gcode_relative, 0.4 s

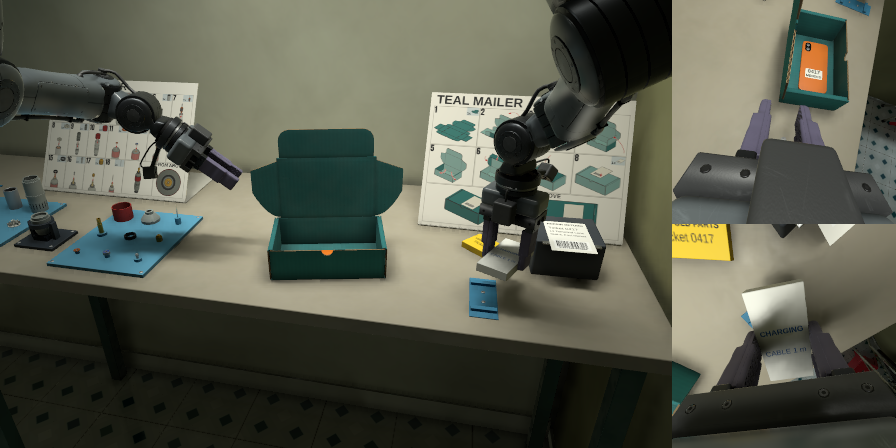R 111 -409 81, 0 -1 -100, -72 -70 0, 54. L 336 73 157, -6 -76 -64, -100 8 0, 31. Base. Camera -628 -66 543, 89 -6 -46, -8 -100 -2

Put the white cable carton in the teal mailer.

T1 G91 G1 X44.3 Y88.0 Z15.8 A0.3 B0.1 C-22.2 S49.9
